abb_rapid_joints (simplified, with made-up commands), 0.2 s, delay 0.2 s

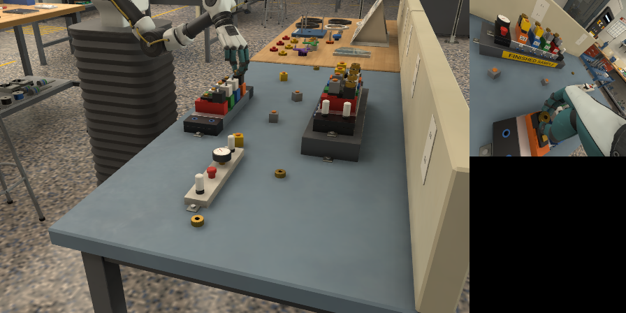R joints 40 5 83 -19 -92 35, 597 -331 114, 1 1 -100, 74 -67 0, 18, tips 14 30 124, 23 63 125, 6 63 125, -10 41 57, -22 41 52. Torso joints 355. Base. Camera 1007 -1582 479, -28 84 -46, 95 32 -1
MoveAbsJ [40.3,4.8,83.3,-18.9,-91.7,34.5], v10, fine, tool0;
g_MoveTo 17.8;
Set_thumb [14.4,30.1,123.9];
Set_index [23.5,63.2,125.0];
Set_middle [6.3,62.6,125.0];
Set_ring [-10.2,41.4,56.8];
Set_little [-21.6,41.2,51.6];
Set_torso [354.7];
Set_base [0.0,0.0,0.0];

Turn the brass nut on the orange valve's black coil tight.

MoveAbsJ [52.9,-0.6,56.7,-38.9,-103.7,78.6], v600, fine, tool0;
g_MoveTo 3.1;
Set_thumb [16.0,43.4,119.9];
Set_index [22.5,57.1,123.5];
Set_middle [6.1,56.1,122.4];
Set_ring [-10.5,41.7,56.6];
Set_little [-21.6,42.2,50.6];
